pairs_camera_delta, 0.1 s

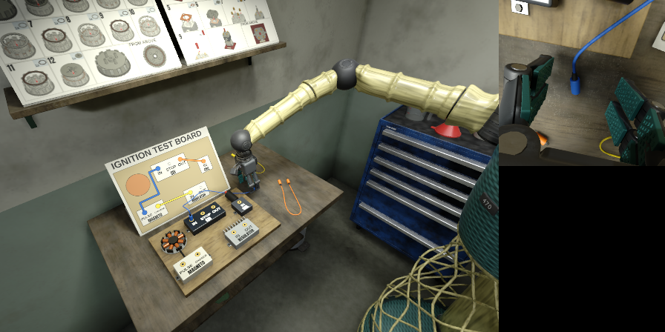R -2 76 1135, 12 75 65, -56 -49 66, 71. Camera 803, -3 -79 -61

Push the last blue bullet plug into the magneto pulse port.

position x=+3 y=+6 z=+1 rotation rx=-1.5 ry=-6.3 rz=-3.2 grip=-37
